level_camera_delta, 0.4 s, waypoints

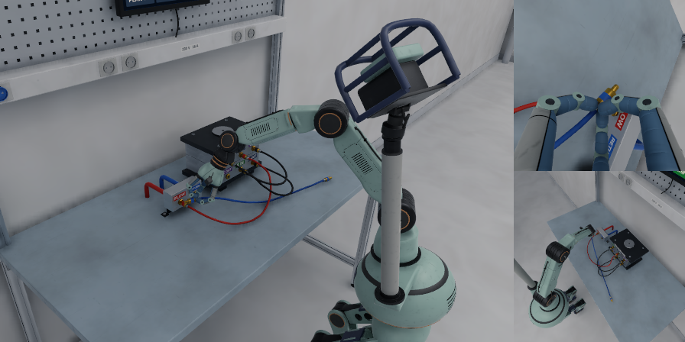R -183 885 1293, -51 84 -20, -73 -29 62, 4, tips 0 -11 133, 6 3 126, -8 9 133. Base. Camera 1009, 2 51 86, 100 -4 0

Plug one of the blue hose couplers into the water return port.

R513503518506532503496t500508495i500500501m509491492 B500500500
